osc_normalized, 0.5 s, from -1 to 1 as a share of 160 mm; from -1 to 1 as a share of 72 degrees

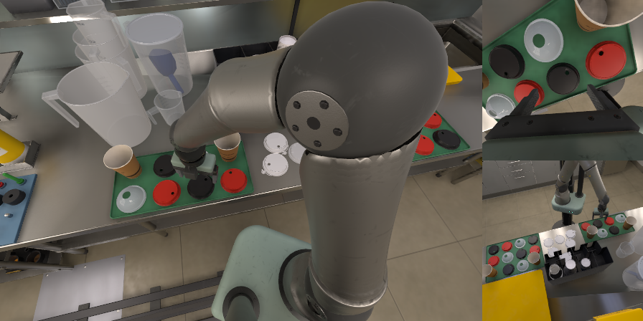R 206 397 87, -1 8 -100, 19 -98 -8, 97. Base. Head 20 60. Camera -6 173 672, 47 17 -87, 35 -94 0

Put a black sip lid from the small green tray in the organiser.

[-0.015, 0.007, -0.078, 0.002, 0.003, 0.004, -0.76, 0.000, 0.000, 0.000, 0.000, 0.000]
